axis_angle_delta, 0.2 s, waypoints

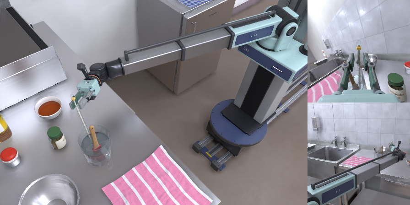R 1129 -151 236, 77 61 21, 64 -72 -26, 25. Base. Camera 1340 506 1011, -43 -48 -76, -77 64 3

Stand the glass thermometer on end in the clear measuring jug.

position: -0.6 -0.4 0.2; rotation: -0.91 0.17 -0.37 0.1; gripper: 4.5
